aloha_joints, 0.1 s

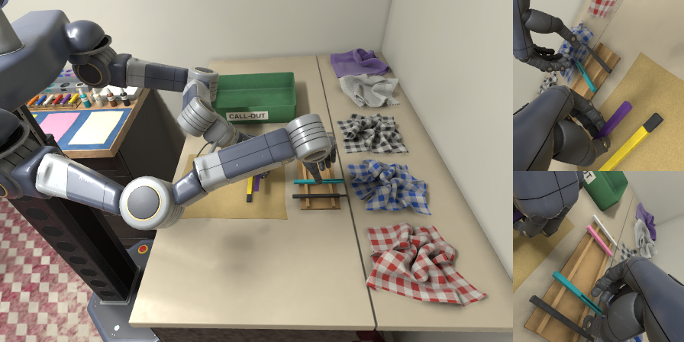R joints 10 84 -54 30 88 -79 -81, 695 -76 82, 27 0 -96, 0 100 0, 26, tips 15 26 125, 21 68 126, 3 67 125, -13 68 122, -27 69 109. L joints 0 75 -73 81 31 -99 54, 541 -30 44, 4 27 -96, -99 14 0, 6, tips 15 -37 124, 21 -59 125, 4 -58 125, -13 -53 121, -28 -56 109. Torso joints 561. Base. Camera 602 -637 641, -7 71 -70, 100 4 -7
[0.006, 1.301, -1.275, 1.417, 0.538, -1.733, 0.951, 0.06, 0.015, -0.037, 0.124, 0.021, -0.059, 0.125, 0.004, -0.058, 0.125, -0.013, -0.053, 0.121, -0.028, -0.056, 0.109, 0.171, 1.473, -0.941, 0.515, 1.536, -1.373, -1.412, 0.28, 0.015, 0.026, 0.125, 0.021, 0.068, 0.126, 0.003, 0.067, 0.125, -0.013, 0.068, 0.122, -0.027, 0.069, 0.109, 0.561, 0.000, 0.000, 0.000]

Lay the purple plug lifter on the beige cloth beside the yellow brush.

[-0.005, 1.288, -1.283, 1.423, 0.526, -1.743, 0.974, 0.00, 0.016, -0.050, 0.120, 0.020, -0.052, 0.123, 0.004, -0.052, 0.122, -0.013, -0.053, 0.121, -0.028, -0.056, 0.109, 0.134, 1.445, -0.944, 0.511, 1.519, -1.329, -1.402, 0.27, 0.015, 0.026, 0.125, 0.021, 0.068, 0.126, 0.003, 0.067, 0.125, -0.013, 0.068, 0.121, -0.027, 0.069, 0.109, 0.561, 0.000, 0.000, 0.000]
